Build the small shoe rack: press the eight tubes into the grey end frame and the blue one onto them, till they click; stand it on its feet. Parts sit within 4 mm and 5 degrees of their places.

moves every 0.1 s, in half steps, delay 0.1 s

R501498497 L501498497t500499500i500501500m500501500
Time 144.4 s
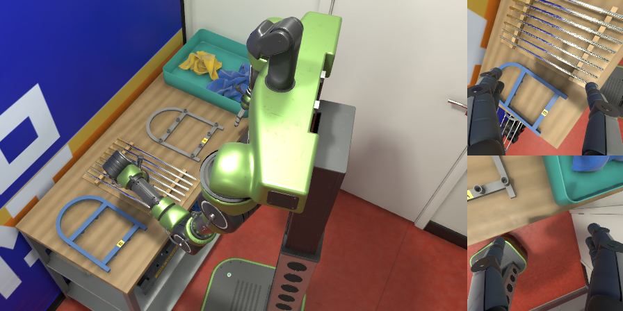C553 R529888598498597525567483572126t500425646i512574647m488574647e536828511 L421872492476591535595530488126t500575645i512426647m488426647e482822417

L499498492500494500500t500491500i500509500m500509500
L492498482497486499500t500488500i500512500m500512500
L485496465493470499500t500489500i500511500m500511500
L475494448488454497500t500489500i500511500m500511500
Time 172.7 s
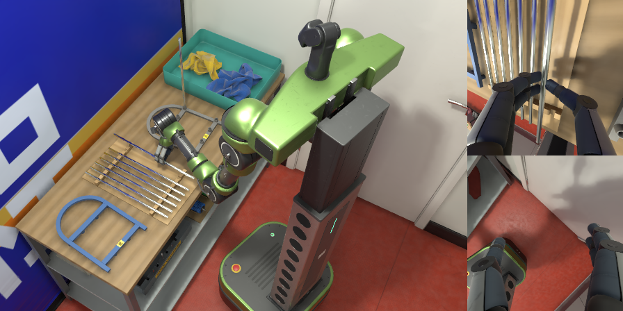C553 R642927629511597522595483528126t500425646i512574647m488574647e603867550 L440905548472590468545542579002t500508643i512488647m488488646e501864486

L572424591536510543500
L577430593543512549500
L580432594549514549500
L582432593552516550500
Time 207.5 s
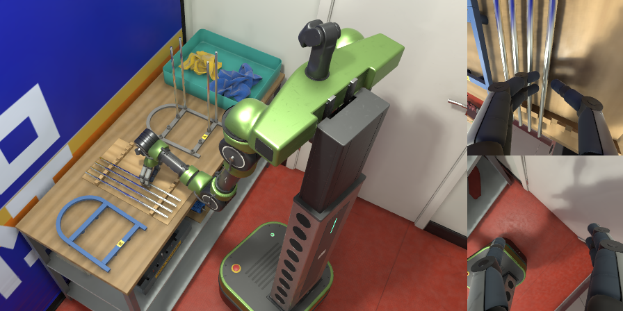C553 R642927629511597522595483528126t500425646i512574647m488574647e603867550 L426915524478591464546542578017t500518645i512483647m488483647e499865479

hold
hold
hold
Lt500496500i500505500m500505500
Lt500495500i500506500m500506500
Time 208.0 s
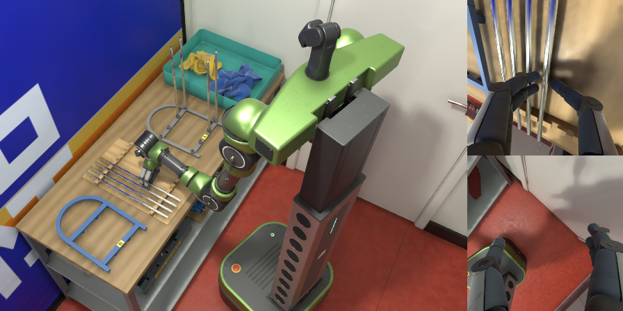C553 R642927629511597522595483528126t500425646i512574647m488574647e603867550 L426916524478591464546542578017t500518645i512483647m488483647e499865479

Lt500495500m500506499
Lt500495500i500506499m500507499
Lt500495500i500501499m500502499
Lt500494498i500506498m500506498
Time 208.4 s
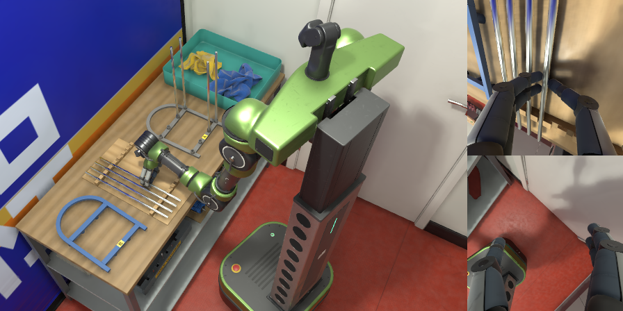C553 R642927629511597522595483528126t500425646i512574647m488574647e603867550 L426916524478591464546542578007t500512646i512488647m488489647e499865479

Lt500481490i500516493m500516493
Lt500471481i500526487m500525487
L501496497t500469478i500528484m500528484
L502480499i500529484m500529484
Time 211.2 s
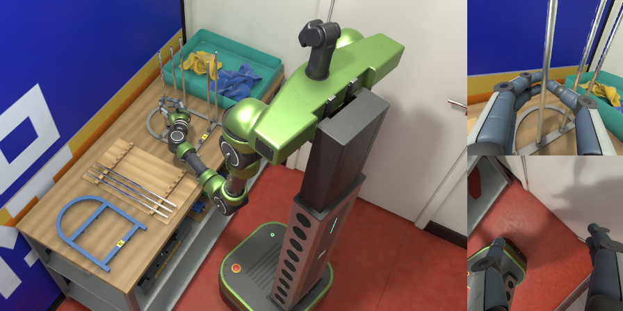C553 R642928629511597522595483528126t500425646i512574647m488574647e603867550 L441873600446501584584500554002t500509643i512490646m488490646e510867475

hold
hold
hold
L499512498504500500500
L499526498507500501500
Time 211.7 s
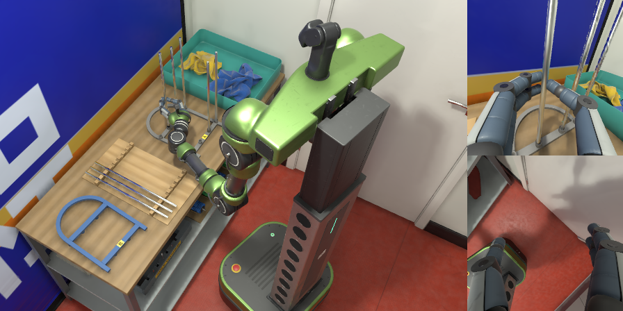C553 R642928629511597522595483528126t500425646i512574647m488574647e603867550 L442873600446501584584500554002t500509643i512490646m488490646e510867475

L499538498
L501542497
L501542497
L503540497
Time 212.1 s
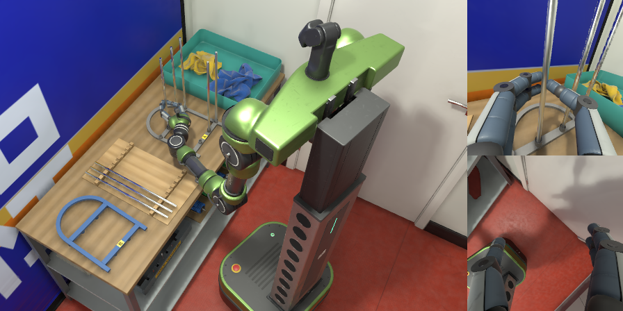C553 R642928629511597522595483528126t500425646i512574647m488574647e604867550 L441879600446498584584499554002t500509643i512490646m488490646e509867476

L501528497
L502524495
L500514496
L500506496t500470480i500528485m500527485
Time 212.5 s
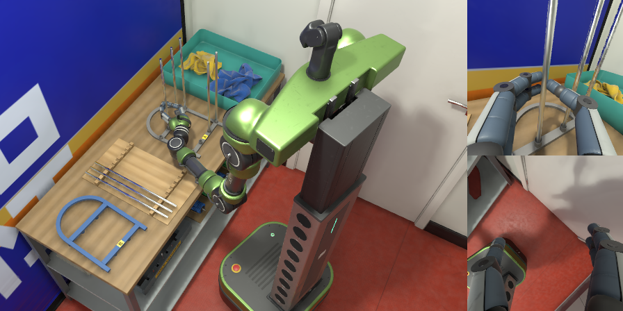C553 R642928629511597522595483528126t500425646i512574647m488574647e603867550 L441881600446496584584500554002t500509644i512490646m488490646e508866477

L501498497
L501492497499500498500
L501490497
hold
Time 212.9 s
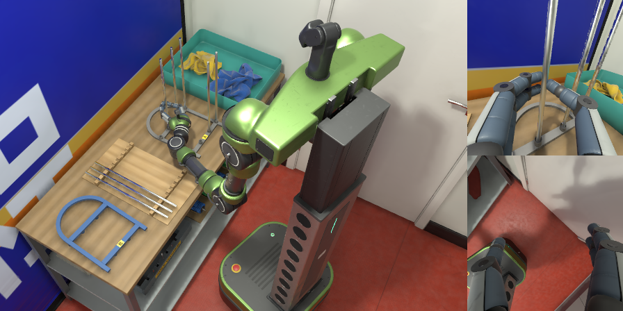C553 R642928629511597522595483528126t500425646i512574647m488574647e603867550 L441880601446497584584499554002t500509643i512490646m488490646e509867477

hold
L500494496
hold
hold
hold
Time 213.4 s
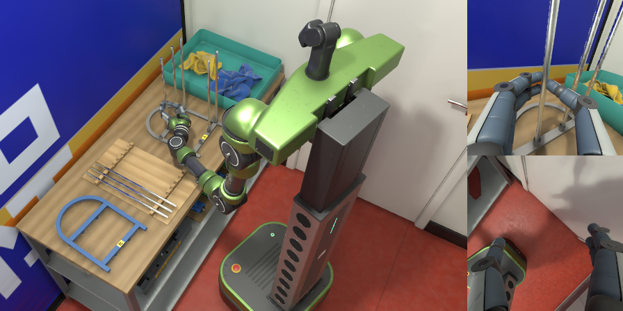C553 R642927629511597522595483528126t500425646i512574647m488574647e604867550 L441880600446497584584499554002t500509643i512490646m488490646e509867476

L499502498t500473483i500525487m500525487
L501504497t500487494i500512495m500512495
L501504497t500501500i500500501m500500501
L502502495t500502500i500498500m500498500
L510502483t500502500i500497500m500497500
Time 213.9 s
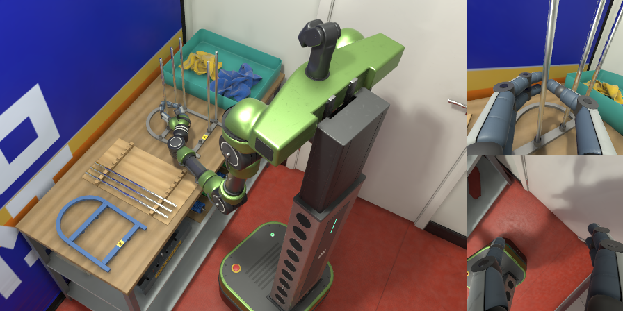C553 R642928629511597522595483528126t500425646i512574647m488574647e603867550 L441880600446497584584499554004t500510644i512489647m488489647e509867477

L518502466499500498500t500502499i500497499m500497499
L519510437490500491500
L511518415480498485500
L496530395465498474500t500502501i500498500m500498500
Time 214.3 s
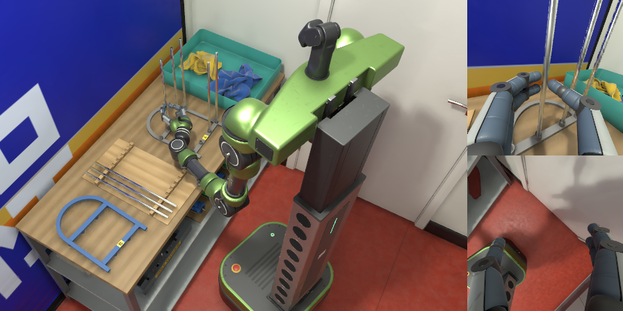C553 R642928629511597522595483528126t500425646i512574647m488574647e603867550 L443881597446499584584499554010t500513643i512486647m488486647e511867473

L482538388453496468500t500503502
L469540387445492463500t500503502
L460542391441486460500t500503501
L455538395439480459500
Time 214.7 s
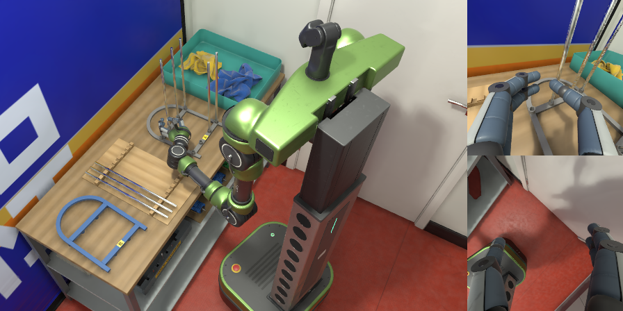C553 R642927629511597522595483528126t500425646i512574647m488574647e604867550 L442887580447525581583498555015t500516645i512484647m488484647e518868465

L454536398437476460500
L457532399437474464500
L459530400437470466500
L464526400436468467500
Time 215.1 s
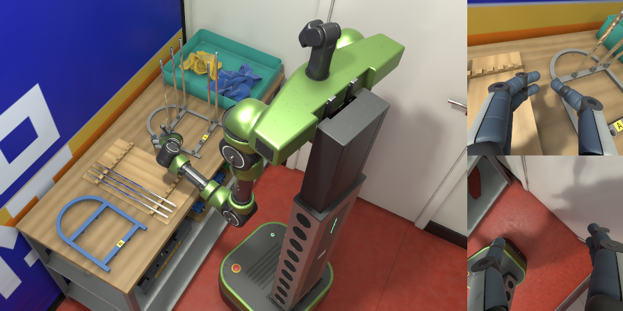C553 R642928629511597522595483528126t500425646i512574647m488574647e603867550 L435894564449560561577501564017t500518645i512484647m488484647e517868465

L467522403436468469500
L472520403436466469500
L472518405437466470500
L475520406437464470500
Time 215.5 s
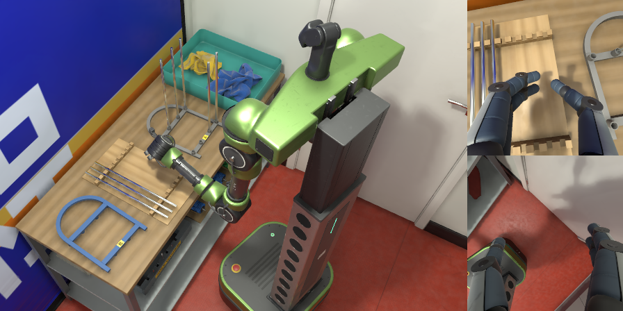C553 R642928629511597522595483528126t500425646i512574647m488574647e603867550 L430899548454584528567512574017t500518645i512484647m488484647e511867469

L479522407440462471500
L483526409441462473500
L487526414444464476500
L491522428453472481500
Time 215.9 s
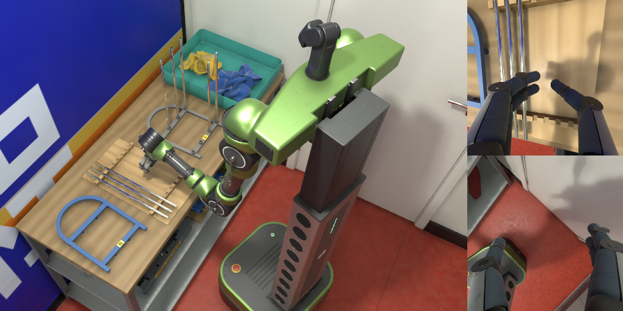C553 R642927629511597522595483528126t500425646i512574647m488574647e603867550 L426903533466594490554528579017t500518645i512484647m488484647e503866475

L493516444466478486500
L496510465479486492500
hold
hold
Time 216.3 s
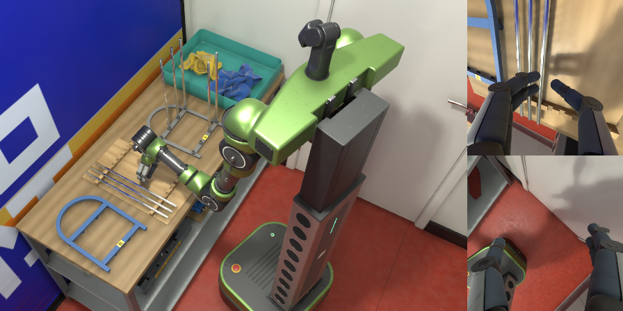C553 R642927629511597522595483528126t500425646i512574647m488574647e603867550 L425906523478591466547541579017t500518645i512484647m488484647e498865478

hold
hold
L498510494
L495522489
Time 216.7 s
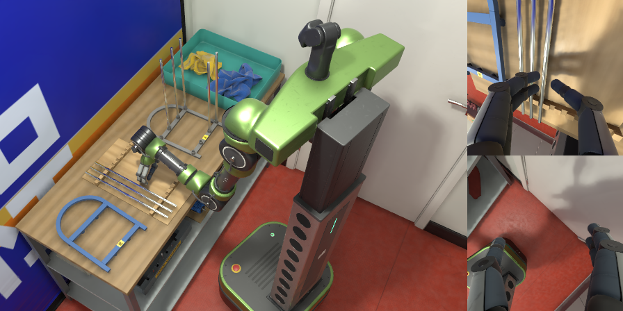C553 R642927629511597522595483528126t500425646i512574647m488574647e603867550 L425906522479591464546542578017t500518645i512484647m488484647e498864479

L492536482500502500500
L489544479
L489544479
L490540482
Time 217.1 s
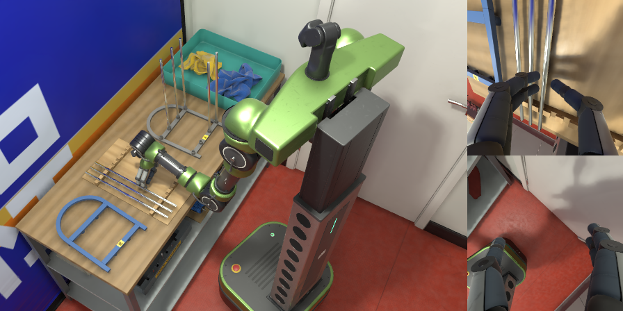C553 R642927629511597522595483528126t500425646i512574647m488574647e603867550 L423911519479591464546542578017t500518645i512484647m488484647e498865478

L494528487
hold
hold
hold
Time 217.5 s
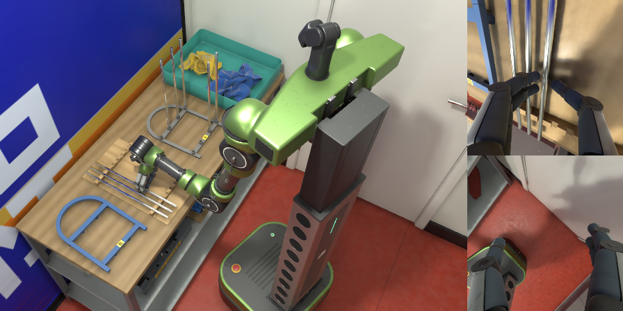C553 R642927629511597522595483528126t500425646i512574647m488574647e603867550 L422916518479591464546542578017t500518645i512484647m488484647e498865477

hold
Lt500497500i500504500m500504500
Lt500496500i500505500m500505500
Lt500496500i500505500m500505500
Lt500496500i500505500m500505500
Lt500496501i500501500m500501500
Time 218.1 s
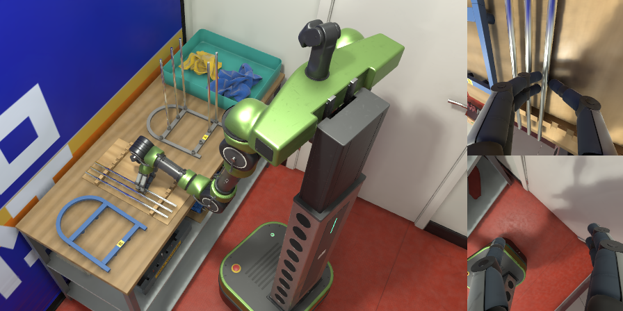C553 R642927629511597522595483528126t500425646i512574647m488574647e603867550 L422916518479591464546542578010t500514645i512487647m488487647e498865477

Lt500496500
Lt500495497i500506497m500506497
Lt500482490i500518492m500518492
Lt500472481i500527486m500527486
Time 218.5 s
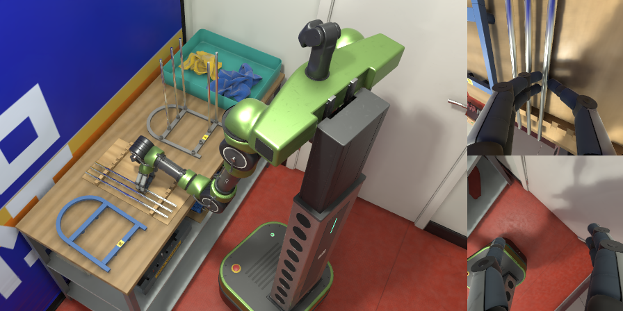C553 R642928629511597522595483528126t500425646i512574647m488574647e603867550 L422916518479591464546542578007t500511646i512487647m488488647e498865477

Lt500470480i500528485m500528485
L501496497i500528485
L501482497t500472482m500528485
L503464501503502501500
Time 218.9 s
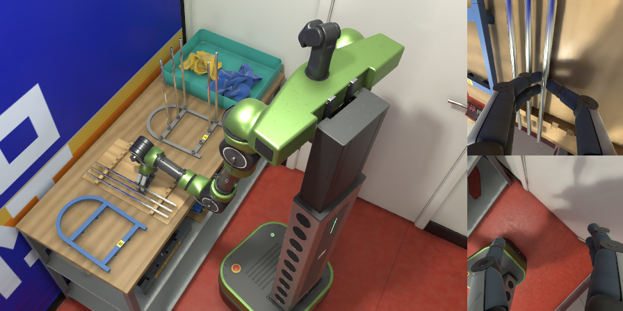C553 R642927629511597522595483528126t500425646i512574647m488574647e603867550 L422916518479591464546542578003t500509643i512489646m488489646e498865477

L511440515511508504500
L523424534522516506500
L537414551534526507500
L548410566545534509500
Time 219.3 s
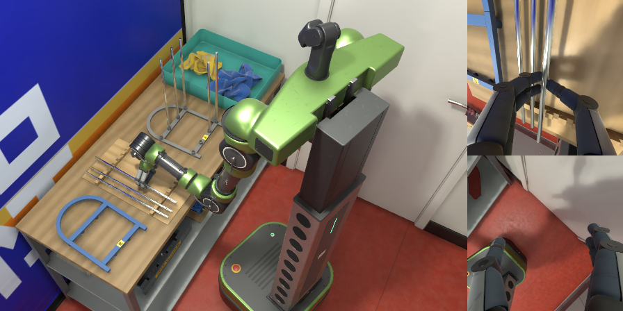C553 R642927629511597522595483528126t500425646i512574647m488574647e603867550 L424909520476592469549539578003t500509643i512489646m488489646e500865476

L557414571552538515500
L561420576558538519500
L563428575560536522500
L563432575560534524500
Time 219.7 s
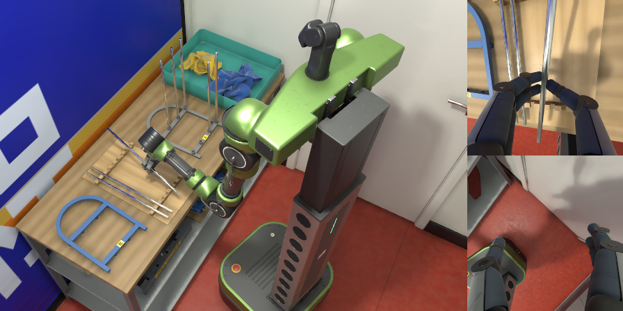C553 R642928629511597522595483528126t500425646i512574647m488574647e603867550 L431895532466594499561523576003t500509643i512489646m488489646e506867472

L564434573562534523500
L566434572562534523500
L570436572562534523500
L575440572563532525500t500473483i500529484m500529484
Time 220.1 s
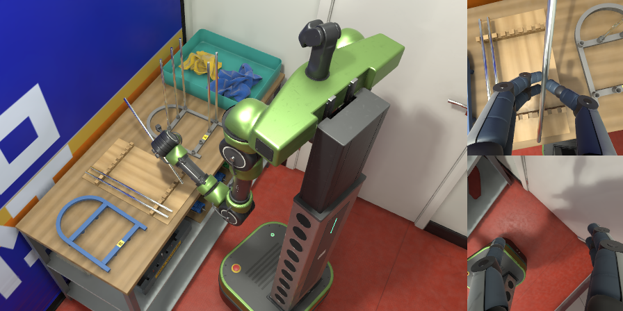C553 R642928629511597522595483528126t500425646i512574647m488574647e603867550 L441885545458584536573507568003t500509643i512489646m488489646e517868465

L579446573563532525500
L581452572564530527500
L585458572565528529500
L587466571564526531500
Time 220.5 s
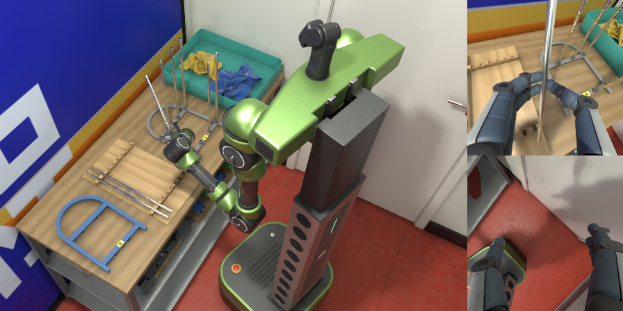C553 R642928629511597522595483528126t500425646i512574647m488574647e603867550 L453875558458560568584498555003t500509643i512489646m488489646e526867458

L590472572563524534500
L592478572561520535500
L588490567555518533500
L578506560549514527500
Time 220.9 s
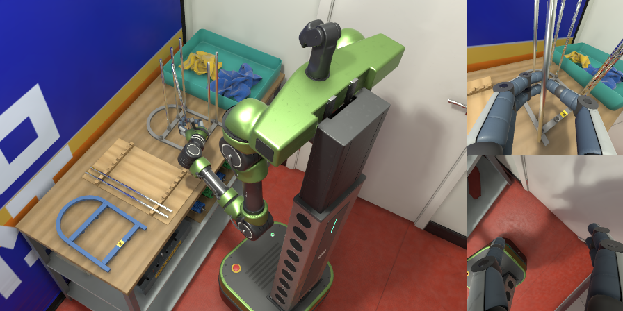C553 R642928629511597522595483528126t500425646i512574647m488574647e603867550 L467869570461526588591497542003t500509643i512489646m488489646e531866450

L554524540533510521500
L531534521520506511500
L512528508
hold
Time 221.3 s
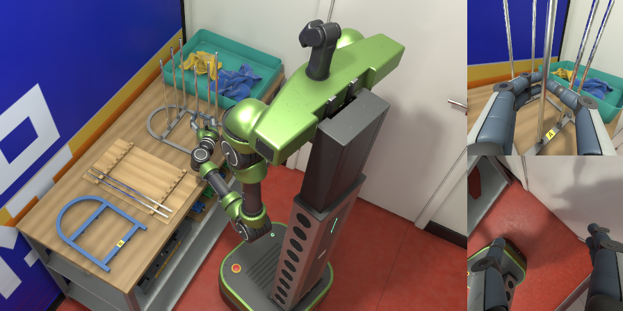C553 R642928629511597522595483528126t500425646i512574647m488574647e603867550 L477871578464502593593500536003t500509643i512489646m488489646e529866448

hold
hold
hold
L504512500
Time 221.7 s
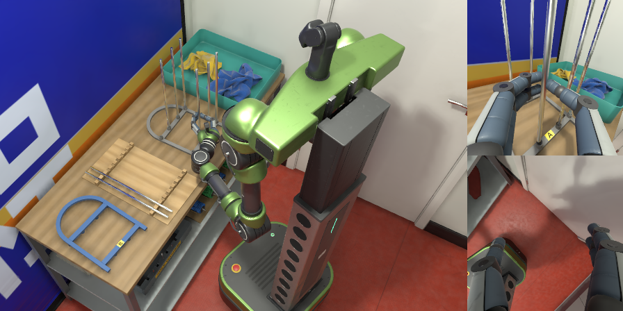C553 R642928629511597522595483528126t500425646i512574647m488574647e603867550 L478873579465500594594500535003t500509643i512489646m488489646e529866449

L505526502501500502500
L507538501
L504544498
L503544497498500501500t500474484i500529483m500529483
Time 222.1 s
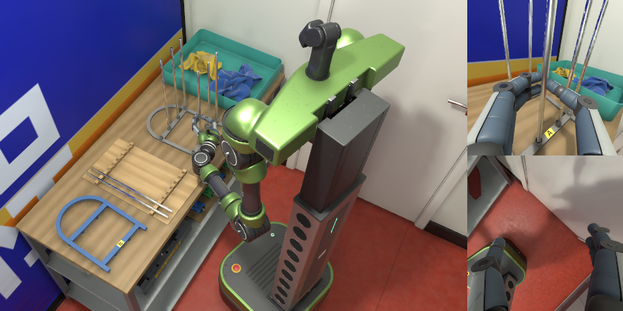C553 R642928629511597522595483528126t500425646i512574647m488574647e603867550 L479877579465500594594500535003t500509643i512489646m488489646e528866449

L500540496497500499500
L500528496
hold
L500514496497500499500t500471481i500528485m500527485
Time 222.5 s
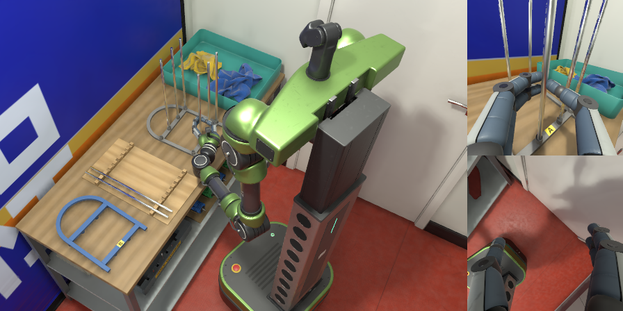C553 R642927629511597522595483528126t500425646i512574647m488574647e603867550 L479881579465499594594501535003t500509643i512489646m488489646e528866450

L501506497
L501498497499500498500
L501492497
L501490497
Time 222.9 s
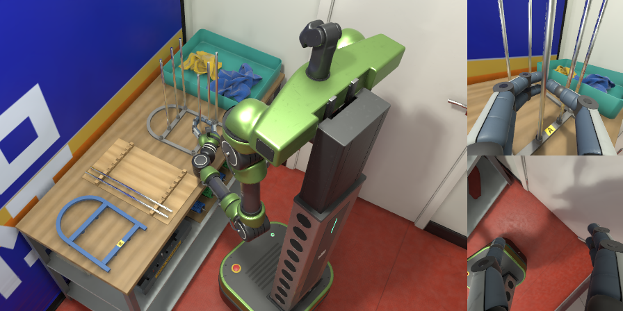C553 R642928629511597522595483528126t500425646i512574647m488574647e603867550 L479881580465499594594501535003t500509643i512489646m488489646e528866450

hold
hold
hold
hold
